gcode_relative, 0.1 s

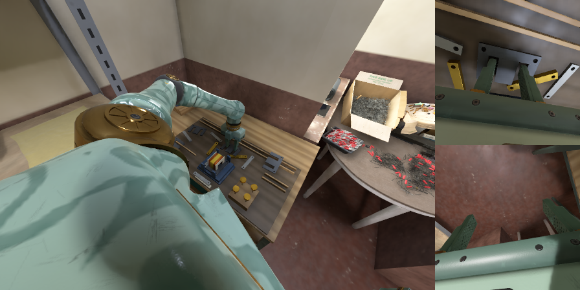R 371 -187 976, 0 -1 -100, 0 100 -1, 110. L 412 480 853, -6 -9 -99, 39 -92 6, 38. Base. Head 60 48. Camera 86 68 1438, 34 58 -74, 86 -51 0

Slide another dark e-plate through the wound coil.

T2 G91 G1 X-0.2 Y-0.7 Z-0.2
